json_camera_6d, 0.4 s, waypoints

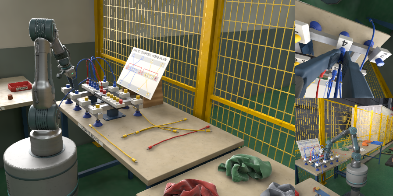R -457 -65 1873, 21 81 55, -62 -33 72, 12. Base. Camera 1599, 4 -94 -34
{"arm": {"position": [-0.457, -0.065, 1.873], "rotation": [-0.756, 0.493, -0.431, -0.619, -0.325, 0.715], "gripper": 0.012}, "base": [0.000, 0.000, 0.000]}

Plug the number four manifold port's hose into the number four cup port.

{"arm": {"position": [-0.458, -0.053, 1.877], "rotation": [-0.757, 0.491, -0.431, -0.619, -0.327, 0.714], "gripper": 0.000}, "base": [0.000, 0.000, 0.000]}
